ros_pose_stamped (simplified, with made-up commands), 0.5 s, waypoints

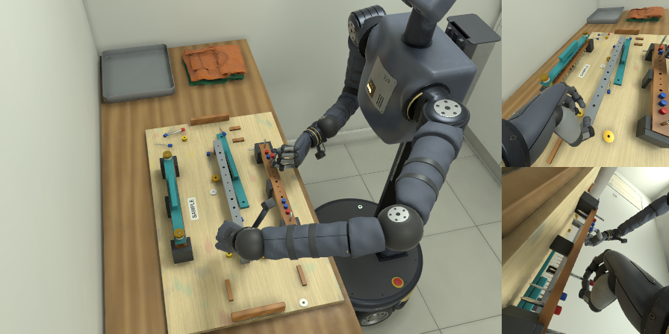R 432 6 117, 98 -17 -12, 18 98 8, 0, tips 17 38 106, 19 53 108, 7 45 63, -10 42 56, -22 41 51. L 571 257 103, -37 -23 -90, -68 73 9, 9, tips 17 -30 107, 18 -64 108, 6 -43 74, -10 -40 66, -21 -40 59. Base. Camera 721 911 1143, -16 -65 -75, -97 23 1
right_pose: {position: {x: 0.4317, y: 0.0063, z: 0.1166}, orientation: {x: 0.096, y: 0.741, z: -0.030, w: 0.665}}
right_gripper: {position: 0.0000}
right_thumb: {thumb_x: 0.0170, thumb_y: 0.0383, thumb_z: 0.1061}
right_index: {index_x: 0.0190, index_y: 0.0528, index_z: 0.1077}
right_middle: {middle_x: 0.0068, middle_y: 0.0452, middle_z: 0.0627}
right_ring: {ring_x: -0.0100, ring_y: 0.0421, ring_z: 0.0561}
right_little: {little_x: -0.0217, little_y: 0.0415, little_z: 0.0507}
left_pose: {position: {x: 0.5712, y: 0.2567, z: 0.1029}, orientation: {x: 0.368, y: -0.903, z: 0.037, w: 0.219}}
left_gripper: {position: 0.0090}
left_thumb: {thumb_x: 0.0175, thumb_y: -0.0298, thumb_z: 0.1068}
left_index: {index_x: 0.0176, index_y: -0.0642, index_z: 0.1079}
left_middle: {middle_x: 0.0061, middle_y: -0.0434, middle_z: 0.0739}
left_ring: {ring_x: -0.0097, ring_y: -0.0404, ring_z: 0.0660}
left_little: {little_x: -0.0215, little_y: -0.0395, little_z: 0.0594}
base: {forward: 0.0000, left: 0.0000, turn_left: 0.000}

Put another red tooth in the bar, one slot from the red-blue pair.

right_pose: {position: {x: 0.4313, y: 0.0064, z: 0.1051}, orientation: {x: 0.095, y: 0.741, z: -0.031, w: 0.664}}
right_thumb: {thumb_x: 0.0179, thumb_y: 0.0440, thumb_z: 0.1037}
right_index: {index_x: 0.0199, index_y: 0.0476, index_z: 0.1044}
right_middle: {middle_x: 0.0068, middle_y: 0.0449, middle_z: 0.0626}
right_ring: {ring_x: -0.0105, ring_y: 0.0417, ring_z: 0.0566}
right_little: {little_x: -0.0210, little_y: 0.0407, little_z: 0.0513}
left_pose: {position: {x: 0.5714, y: 0.2566, z: 0.1028}, orientation: {x: 0.368, y: -0.903, z: 0.037, w: 0.219}}
left_gripper: {position: 0.0088}
left_thumb: {thumb_x: 0.0174, thumb_y: -0.0299, thumb_z: 0.1068}
left_index: {index_x: 0.0176, index_y: -0.0639, index_z: 0.1078}
left_middle: {middle_x: 0.0058, middle_y: -0.0435, middle_z: 0.0740}
left_ring: {ring_x: -0.0097, ring_y: -0.0403, ring_z: 0.0659}
left_little: {little_x: -0.0213, little_y: -0.0396, little_z: 0.0595}
